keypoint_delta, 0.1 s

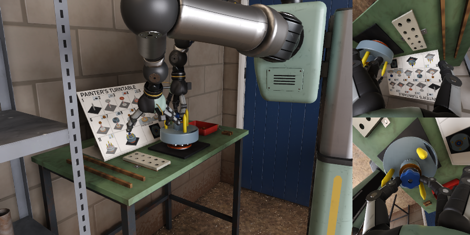R 8 266 1167, 0 100 1, -36 0 93, 39, tips 0 -30 145, 23 102 129, 0 26 146, -23 99 132. L -100 257 944, -16 85 51, -92 5 -38, 124, tips 0 72 145, 23 -102 129, 0 -70 146, -23 -102 129. Base. Camera 425, 0 24 97, 100 1 0

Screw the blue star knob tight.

R500501501495500502505501496t500499500i500500500m500498500r500504496 L500500500t500499499i500500500m500500500r500500500 B500500500
